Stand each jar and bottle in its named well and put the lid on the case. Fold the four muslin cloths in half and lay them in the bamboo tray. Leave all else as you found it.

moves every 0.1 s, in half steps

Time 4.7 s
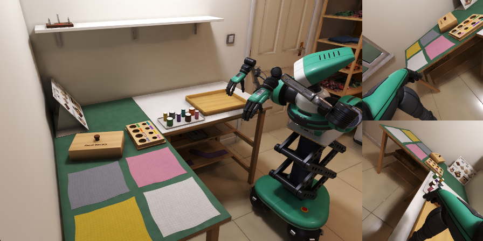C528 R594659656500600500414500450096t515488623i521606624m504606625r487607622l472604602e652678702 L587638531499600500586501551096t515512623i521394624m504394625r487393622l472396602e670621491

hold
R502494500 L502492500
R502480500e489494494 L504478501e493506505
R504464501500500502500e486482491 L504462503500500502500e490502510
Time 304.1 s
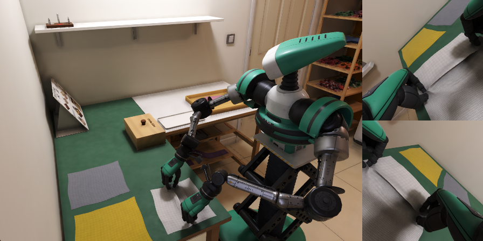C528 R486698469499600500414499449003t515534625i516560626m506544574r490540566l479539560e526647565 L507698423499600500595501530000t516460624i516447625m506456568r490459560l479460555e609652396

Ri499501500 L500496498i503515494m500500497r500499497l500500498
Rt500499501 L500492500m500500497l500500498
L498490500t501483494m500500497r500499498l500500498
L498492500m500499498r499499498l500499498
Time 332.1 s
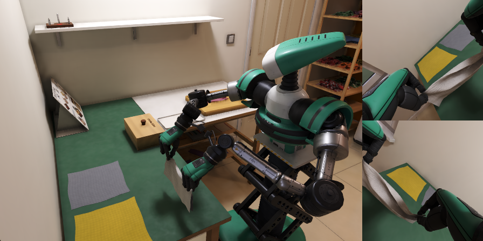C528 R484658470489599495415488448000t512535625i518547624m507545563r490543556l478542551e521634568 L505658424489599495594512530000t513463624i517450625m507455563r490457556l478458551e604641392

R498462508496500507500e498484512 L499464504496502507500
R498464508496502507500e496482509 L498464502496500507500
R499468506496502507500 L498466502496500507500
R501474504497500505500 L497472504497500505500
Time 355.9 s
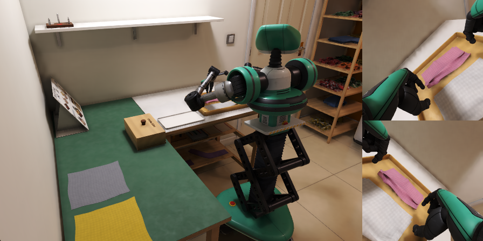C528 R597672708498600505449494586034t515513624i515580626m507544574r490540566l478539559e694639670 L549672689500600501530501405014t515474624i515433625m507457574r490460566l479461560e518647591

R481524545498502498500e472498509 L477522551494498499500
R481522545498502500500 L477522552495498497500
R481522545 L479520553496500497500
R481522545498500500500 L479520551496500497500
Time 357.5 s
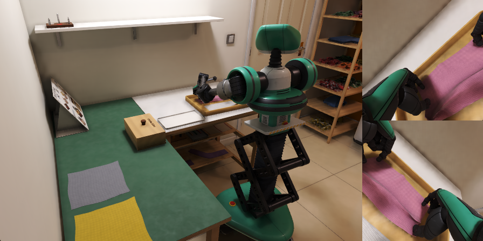C528 R587695731500600501450499586034t515513624i515580626m507544574r490540566l478539559e675645670 L538695716504599490531490405014t515474624i515433625m507457574r490460566l479461560e536644612

R500498498
hold
R500502498 L500502500
R500506500 L500504500
R500506500 L500506500
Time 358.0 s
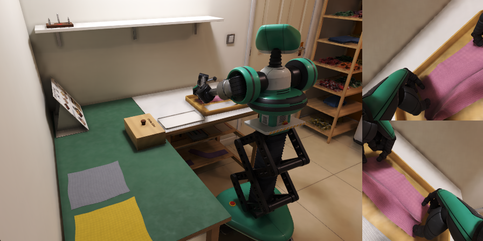C528 R587696731500600501450499586034t515513624i515580626m507544574r490540566l478539559e675645670 L538695716504599491531490405014t515474624i515433625m507457574r490460566l479461560e536644612

R500504500 L500504500
hold
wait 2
L500502500
Rt501498500i500502500 Lt500503500i500497500
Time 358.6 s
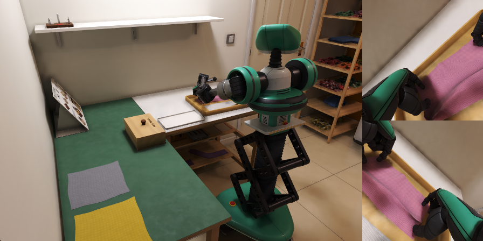C528 R587696731500600501450500586035t515513624i515580626m507544574r490540566l478539559e675645670 L538696716504599491531490405014t515474624i515433625m507457574r490460566l479461560e536644612

R500500502 L503500496
R497502504i500502500 L503500495i500496500e491498496
R497500504t500495500i500504500 L501500494t500503500i500495500
R497500505i500503500 L501500494i500495500
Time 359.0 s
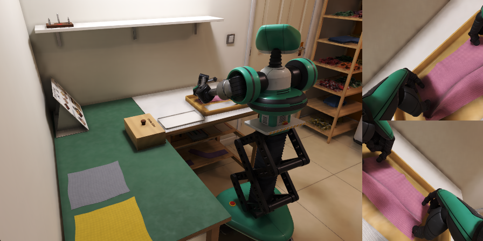C528 R586696732500600500450500586038t515510624i515583626m507544574r490540566l478539559e674645670 L538696715504599491531490405020t515477624i515429625m507457574r490460566l479461560e535644611

R497500505t500493500i500505500 L501500494t500504500i500493500
R497500505 L501500494
Rt500496500 L501500494t500505500i499493500
L501500494
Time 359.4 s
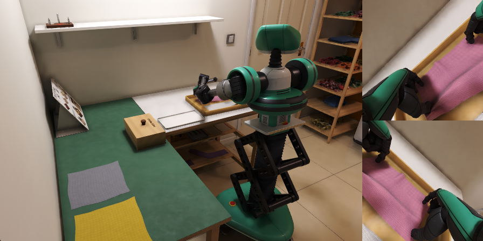C528 R586696733500600500450500586046t515504624i515587626m507544574r490540566l478539559e673645670 L538696714504599491531490405026t515481624i515423625m506457574r490460566l479461560e534645610

Rt500503500i500497500 L501500494t500505500i499492500
Rt500510500i500492500m500500498r500500498l501501498 L501500494i500494500
Rt501516500i501486500m500500497r500500497 L501498494t500505500i500492500
Rt501515499i501488499m500500497l501501497 L501498494i500495500
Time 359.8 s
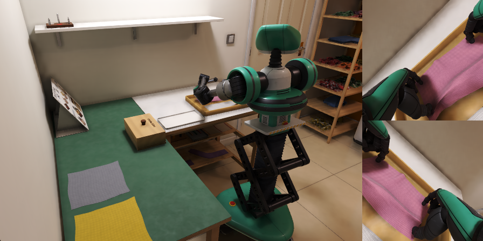C528 R586696733500600501450499586035t515511625i515580626m507544572r490540564l479539558e673645670 L539696713504599491531490405035t515486624i515415625m506457574r490460566l479461560e533645609

Ri500492499m500500497r500500497 L503500495t500505500i500494500
Rt500507499i500495499m500500497r500500497l500500498 L503500496t500505500i500497500
Rt500503500i500498500m500500497r500500497l500500498 L503498495t501505500i501496500
Ri500499500m500500497r500501498 Lt500504500
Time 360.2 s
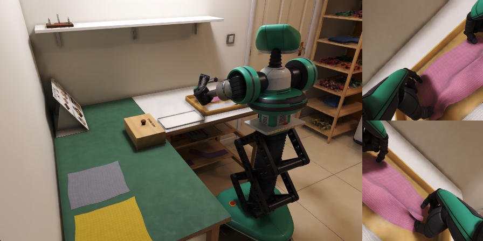C528 R586696733500600501450500586021t516522624i516571625m507544569r490540561l479540555e673645670 L539696712504599491531490405043t515492624i515410625m506457574r490460566l479461560e532646608

Rm500500499 L501500494t500504500i501497500
Rt499500500m500500501r500501501l500500501 L501500494t500504500i500499500
Rm500500502r500500502 L501498494t500505500i500499500
Rm500500503r500500503l500500502 L503498495
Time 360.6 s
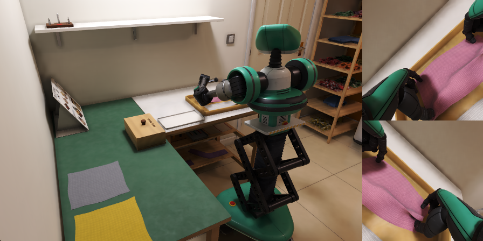C528 R586696733500600501450500586020t515522624i516571625m507544568r490541561l479540555e673645670 L539695710504599491531490405050t515497624i515407625m506457574r490460566l479461560e531646607

Ri500501500
Rt500499500m500500502r500500502l500500502 L500500498
Rm500500502
Rr500499502
R500498500 L500498500
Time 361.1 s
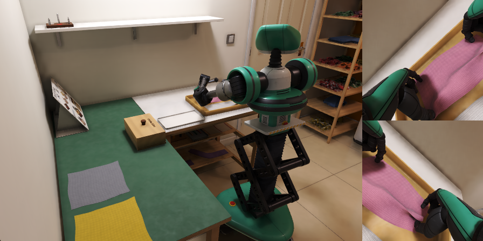C528 R586696733500600501450500586021t515522624i516572625m507544572r490540564l478540558e673645670 L540696710504599491531490405052t515499624i515407625m506457574r490460566l479461560e531647607

R500490500m500500501l501499501e503490505 L500488500
R500478500 L502476500
R500460500 L502462500
R501450496t500493501i499507501m500500502r500500501l500500501 L500454498
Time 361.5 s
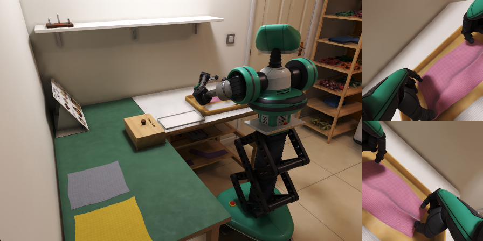C528 R586692733500600501450499586021t515521624i516572625m507544573r490540565l479539559e674643671 L540691710504599491531490405052t515499624i515407625m506457574r490460566l479461560e531645607

R502444492t500488501i499513501 L502448492
R503444484t500486500i500514500 L503446486502500502500
R506450473502498500500 L507450477504500503500
R507454465t500505500i500497500 L509454467507500504500t500497500i500504500
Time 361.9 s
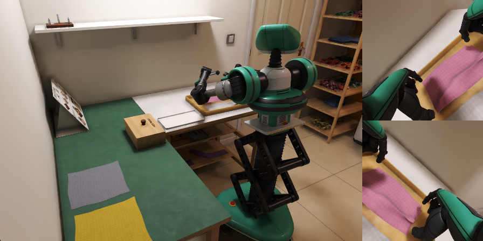C528 R586681730500600501449499586042t515508624i515586625m507544575r490540566l479539559e677640673 L540680707503600492531492405052t515499624i515407625m506457574r490460566l479461560e527643605

R508458459502498500500i500495500 L510460459507500504500t500491500i500509500
R509460455502498500500t500507500i500495500 L513462456507500504500t500488500i500513500
R510464453502498500500t500503500i500495500 L513464456507500504500t500488500i500511500
R509464455502498500500e524488501 L511464457507500504500t500496500i500505500e474496468
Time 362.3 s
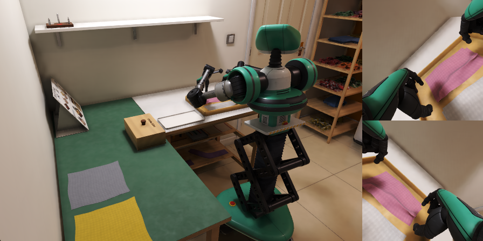C528 R588672719499600504448496585031t515516624i515579625m507544575r490540566l479539559e682639672 L543671698500600500532500405033t515486624i515421625m506457574r490460566l479461560e521645598

R509464457t501512498i501487498m500500497r500500498l500500498e522486502 L510466459505500503500t501486499i501514499m500500497r500499498l500500498e475492471
R508466459500498500500t500501500i500498500m499500500r499500500l500500501 L512468462505500503500t500499500i500502500m499500500r500499500l500500499
R507474467500498502500t500498500i500502500l500500501 L508476469505500503500t500494499i500507499
R505480476m500500501r500500501 L506482479t500504500i499494500m500500502r500500501l500500501
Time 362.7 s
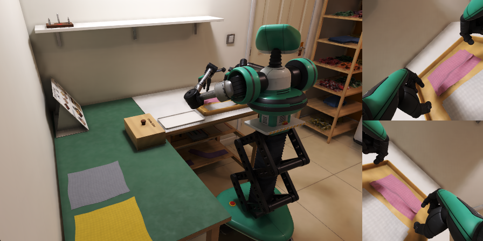C528 R590665712498600505447494585027t515518624i515576625m506544574r490540566l478539560e686637673 L545665690497600505532505405023t515480624i516428625m506457574r490459566l479461559e517644592

R502490488500498500500 L504490489
L501496496500500500500
hold
hold
hold
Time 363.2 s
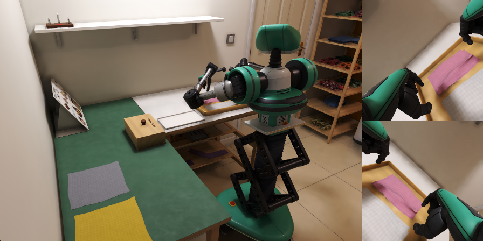C528 R590665711498600505446495584029t515517624i515577625m506544574r490540566l478539560e687636673 L545664690497600505532506405029t515483624i515422625m506457575r490459566l479461559e516644591

B501501503
B503502509
B505503517
B506504524
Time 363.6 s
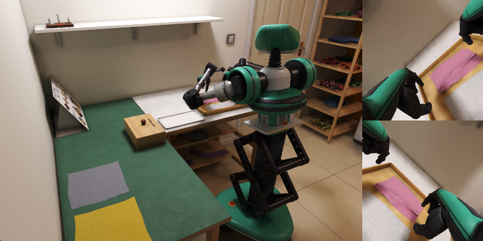C528 R586665710497600505444494583029t515517624i515577625m506544574r490540566l478539560e683636675 L541664688497600505534506406029t515483624i515422625m506457575r490459566l479461559e515644589

B508506531
B510508537
B512509543
B513510550
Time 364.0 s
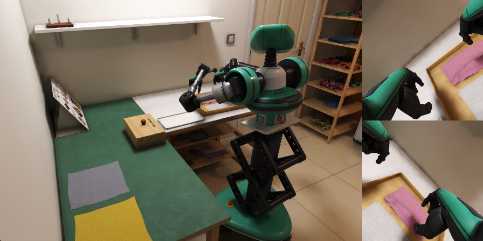C528 R567665707497600505436495576029t515517624i515577625m506544574r490540566l478539560e667636682 L525664680497600505544506410029t515484624i515422625m506457575r490459566l479461559e509644579

B515512556
B516513561
B517514566
B518515571
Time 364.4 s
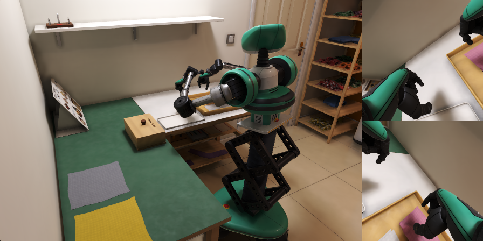C528 R536665698496600504423495564029t515517624i515577625m506544574r490540566l478539560e639636691 L499664664496600504559505419029t515484624i515422625m506457575r490459566l479461559e502644561

B520516574
B521517578
B521517581
B521518583
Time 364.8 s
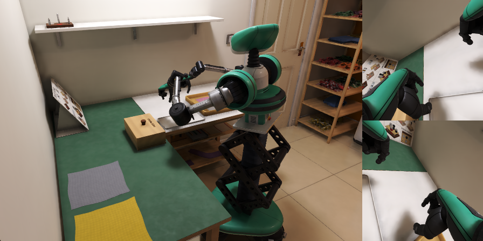C528 R499665678496600503411495545029t515517624i515577625m506544574r490540566l478539560e602636695 L471665637495600503575505435029t515484624i515422625m506457575r490459566l479461559e497644537

B522518585
B523519587
B523519588
B523519587
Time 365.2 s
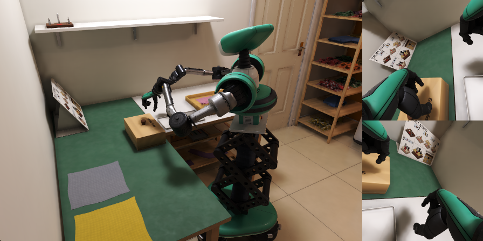C528 R465665647495600502402495521029t515517624i515577625m506544574r490540566l478539560e560636689 L448664600495600502590505456029t515483624i515422625m506457575r490459566l479461559e498644510

B522518586
B522518585
B522518584
B521518582
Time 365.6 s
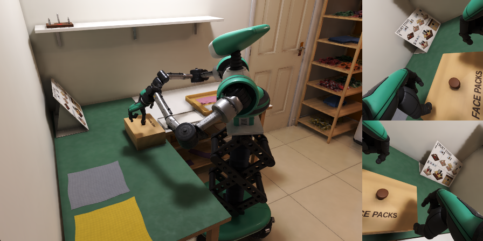C528 R440665609495600501400495496029t515517624i515577625m506544574r490540566l478539560e521636673 L435664559494600500598505479029t515484624i515422625m506457575r490459566l479461559e506644484

B520517579
B520516575
B519515571
R502498502 B517514567
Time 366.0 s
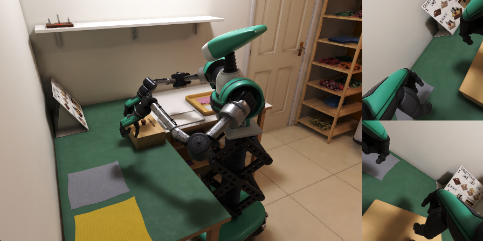C528 R426665570495600500404495474029t515517624i515577625m506544574r490540566l478539560e492636651 L433665520495600499600505502029t515484624i515422625m506457575r490459566l479461559e519644463

B516513563
B515512557
B514511551
B512510545
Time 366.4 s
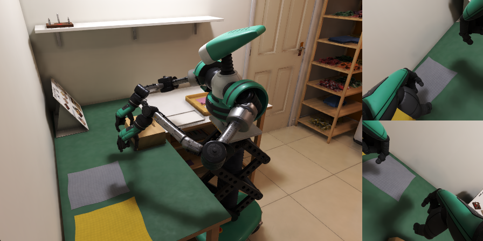C528 R422665539495600499409495458029t515517624i515577625m506544574r490540566l478539560e473636630 L437665491495600498598505519029t515484624i515422625m506457575r490459566l479461559e531644450

L502498502 B511508539
B509506532
B507505525
B505504518
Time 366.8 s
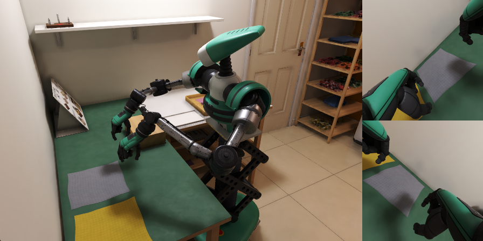C528 R422665522495600498414495450029t515517624i515577625m506544574r490540566l478539560e463636616 L441665476495600498596505527029t515484624i515422625m506457575r490459566l479461559e539644443

B503502511
hold
hold
R500500502 L500500502
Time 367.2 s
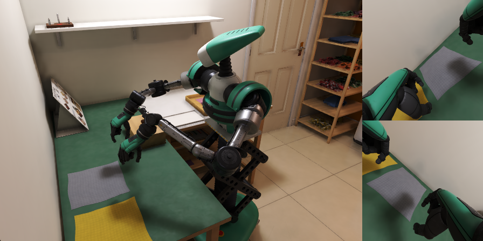C528 R422665517495600498415495448029t515517624i515577625m506544574r490540566l478539560e462636613 L443664472495600498595505530029t515484624i515422625m506457575r490459566l479461559e541644442

R493504496 L493504496
R484512491 L484512491
R472518486 L473518484
R464524485500500498500 L465524483500498498500
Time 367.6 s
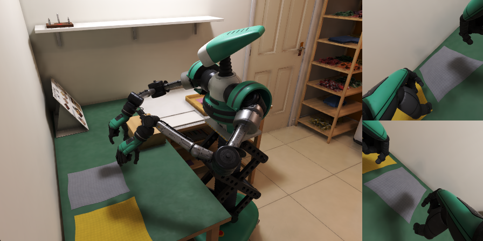C528 R419667516495600498415495448029t515517624i515577625m506544574r490540566l478539560e462637611 L439667470495600498595505530029t515484624i515422625m506457575r490459566l479461559e539644443

R459526481 L461526480
R455526481 L459528479
R455528479500500500500 L460528478
R457528479 L459528479502498500500
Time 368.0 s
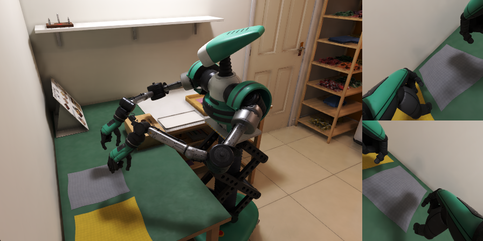C528 R409673512497600498415497448029t515517624i515577625m506544574r490540566l478539560e461638605 L431673466497600498595504531029t515484624i515422625m506457575r490459566l479461559e535644446

R457528479 L458528477
R455528481500502500500 L457530479
R455528481 L457530479500500500500
R457528481500500500500 L459528479
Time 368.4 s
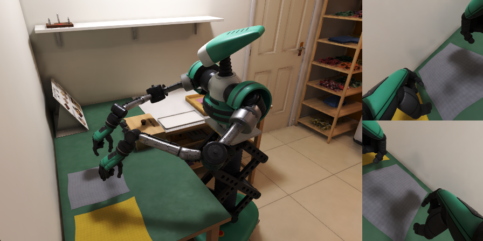C528 R400679508498600499414498448029t515517624i515577625m506544574r490540566l478539560e461639597 L422679462498600499595503532029t515484624i515422625m506457575r490459566l479461559e529644451

R457528479 L459528479500498500500
R455528479500500500500 L459528479
R459532481 L461534480500498500500
R466538485 L467538483
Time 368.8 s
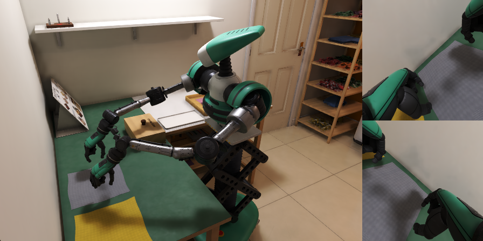C528 R391686504499600499415499448029t515517624i515577625m506544574r490540566l478539560e462638586 L413686457499600499595501533029t515484624i515422625m506457575r490459566l479461559e522642457

R478542489 L480544490
R489544496 L491546494
R498538500 L498538498
R502528500 L500528500
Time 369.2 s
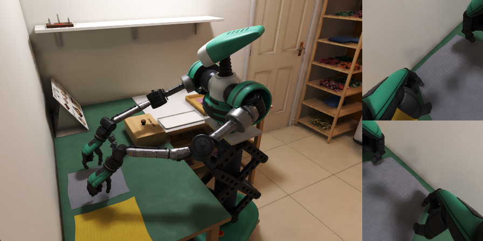C528 R388695502499600499415499448029t515517624i515577625m506544574r490540566l478539560e464639580 L410695456499600499595502533029t515484624i515422625m506457575r490459566l479461559e519643462

R500514500 L502514502
R500506500
hold
hold
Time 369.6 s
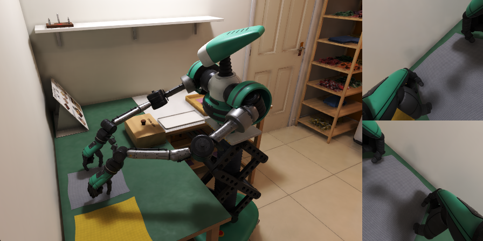C528 R388697502499600499415498448029t515517624i515577625m506544574r490540566l478539560e464640580 L410697456498600499594502533029t515484624i515422625m506457575r490459566l479461559e519644462

hold
hold
R500498500 L500498498
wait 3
R500502498 L500504500
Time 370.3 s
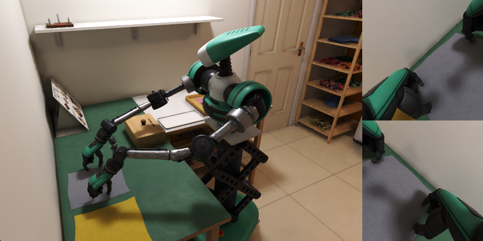C528 R388697502499600499415498448029t515517624i515577625m506544574r490540566l478539560e464640580 L410697456498600499594502533029t515484624i515422625m506457575r490459566l479461559e519643462

R500506500 L500506500
R500508500 L502508500
R502506500 L502506500
hold
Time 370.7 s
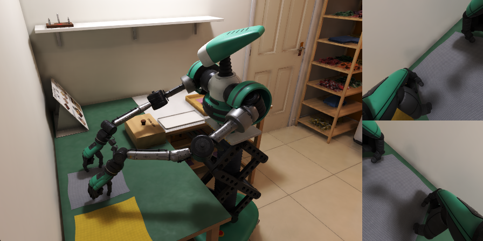C528 R388698502499600499415498448029t515517624i515577625m506544574r490540566l478539560e465640579 L410698456498600499594502533029t515484624i515422625m506457575r490459566l479461559e519644463

hold
R500500500
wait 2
L500500502
L500502502
R500502500 L500504500
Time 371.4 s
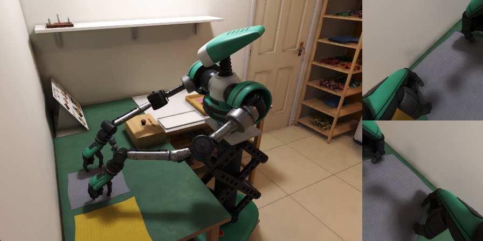C528 R388698502499600499415498448029t515517624i515577625m506544574r490540566l478539560e465640579 L410698456498600499594502533029t515484624i515422625m506457575r490459566l479461559e519644463

hold
Rt501499501
hold
Lt500500501
hold
Rt501503500i500498500 Lt500497500i500502500
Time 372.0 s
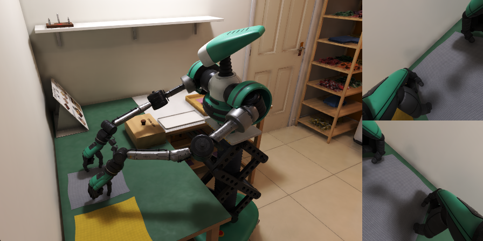C528 R388698502499600499415498448028t515517625i515577625m506544574r490540566l478539560e465640579 L410698456498600499595502533029t515483625i515422625m506457575r490459566l479461559e519644463

Rt500509499i499492500 Lt500491500i500508501
Rt500513499i499489500 Lt500488500i500511501
Ri500489500 Lt500488500i500512500
Rt501512500i501489500 Lt500486499i500510499
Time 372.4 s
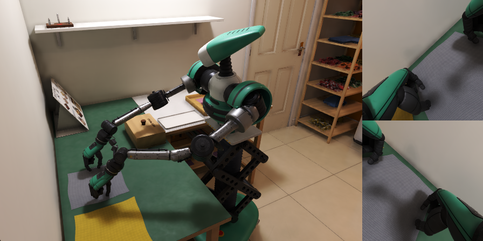C528 R388698502499600499415498448015t514526624i515567625m506544574r490540566l478539560e465640579 L410698456498600499595502533017t514477625i515433626m506457575r490459566l479461559e519644463

Rt501503499i501496499 Lt501492499
Rt502515496i502487496m500500498r500501498l500500498 Lt501493499i501505500
Rt500501499i500499500m500500501r499500500l501500500 Lt501494499
Rt501510498i501491498m500500499r500500499l501500499 Li500502500
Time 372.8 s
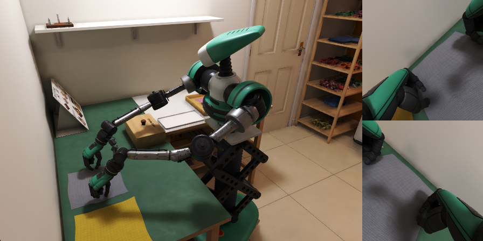C528 R388698502499600499415498448000t516536622i516556623m506544573r490540565l479539559e465641579 L410698456498600499595502533008t514472625i516440625m506457575r490459566l479461559e519644463

Rt502517494i503484493m500500497r500500497l501501498 Lt501486496i501510496m500500498r500500499l500500499
Rt499499502i499503502m500500501r500500501l500500501 Lt502476492i503520492m500500497r500500497l501500497
Rt499500500i500501501m500500501r500500501l500500501 Lt503477491i504520491m500500497
Rt501511496i502489496m500500499r500500499l500500499 Lt502486495i502512495m500500497r500500497l501499497
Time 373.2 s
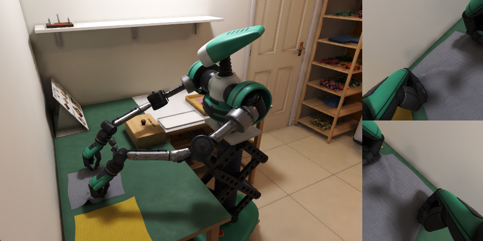C528 R388698502499600499415498448000t516539623i517555624m506544573r490540565l479539559e465641579 L410699456498600499594502533000t515459622i517450622m506457572r490460564l479461557e519644463

Rt499495502i499504501m500500501r500500501l500500501 Lt502489496i502509496m500500497r500500497l501500498
Rl500500501 Lt500505502i499494503m500500503r500500503l500500503
Lt500507502i498491503m500501503r500501503l500500502
Lt500506502r500500502l500500502
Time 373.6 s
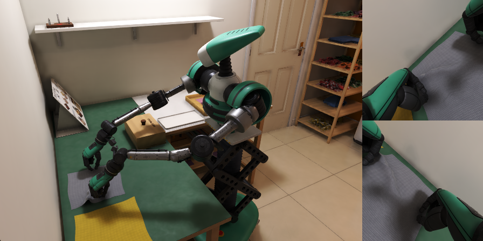C528 R388698502498600499415498448000t515537624i516558625m506544574r490540566l479539560e465640579 L410699456498600499594502533000t515463623i516445624m506457573r490460565l479461558e519644463

Rt500496501 Lt500505502i498493502m500499502r500500502l500500502
Li499494501m500499501
Rt500496500 Lt500504501i499494501
Rt500495500 L500502500t500505501i499494501
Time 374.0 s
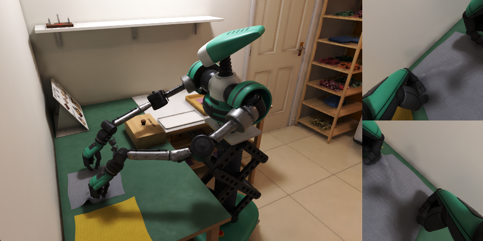C528 R388698502499600499415498448000t515536624i516558625m506544574r490540566l479539560e465640579 L410698456498600499594502533000t515463624i516441625m506456574r490460566l479461560e519644463

R500500500t500495501 L500498500
R500498500 L500494500t500506501
R500496500t500492501i499505500 L500490500t500506501i499494501
R500494500t500486500i499510500 L500486500t500508500i499493500
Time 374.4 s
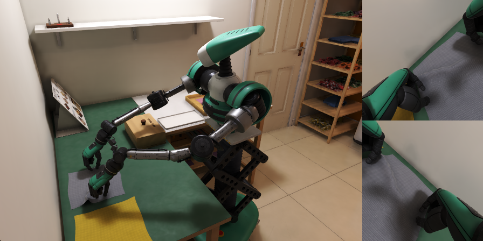C528 R388698502499600499415498448007t515530625i515561625m506544574r490540566l479539560e465640579 L410697456498600499594502533009t515470625i515435626m506456574r490460567l479461560e519644463

R502494500t500480499i499515500 L498486500t500511499i500489499
R502492500t500483499i500517500 L496488499500500502500t500514499i500487499
R500494500t500486500i500518500 L494492499499500506500t500517500i500484500
R500494500t500487500i500517500 L493494496498498508500t500518500i500483500
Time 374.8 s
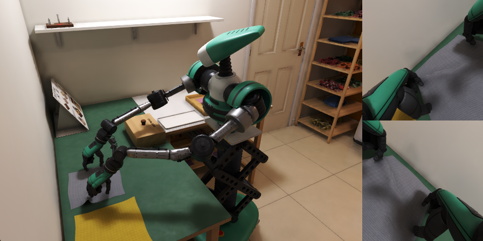C528 R388697502499600499415498448039t515509624i515582625m506544574r490540566l479539560e464640580 L409695455496600499594505533035t515487625i515418626m506456574r490460567l479461560e519643462

R500494500t500486500i500517500e496490501 L493496494496498507500t500518500i500483500
R500494500t500487500i500514500e496490501 L491496496496500507500t500515500i500485500
R500494500e498496500 L490496498496500507500
R502500498500502498500e500500498 L490496498498498508500
